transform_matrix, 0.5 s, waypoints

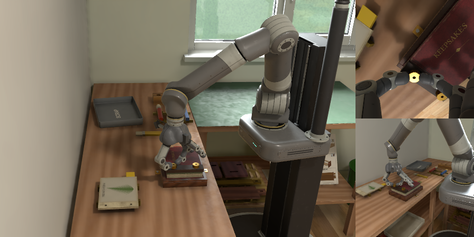R 496 97 77, 0 0 -100, -90 -44 0, 17, tips 0 -22 157, 30 124 158, 0 18 160, -30 126 156. Base. Camera 918 1412 913, -28 -86 -42, -95 30 3
matrix: 0.436 -0.900 0.001 0.496 -0.900 -0.436 -0.002 0.097 0.002 0.000 -1.000 0.077; gripper: 0.017; thumb: 0.000 -0.022 0.157; index: 0.030 0.124 0.158; middle: 0.000 0.018 0.160; ring: -0.030 0.126 0.156
base: 0.000 0.000 0.000

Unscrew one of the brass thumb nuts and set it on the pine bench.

matrix: 0.993 -0.115 0.002 0.496 -0.115 -0.993 -0.001 0.097 0.003 0.001 -1.000 0.076; gripper: 0.003; thumb: 0.000 -0.014 0.153; index: 0.030 0.126 0.156; middle: 0.000 0.004 0.152
base: 0.000 0.000 0.001
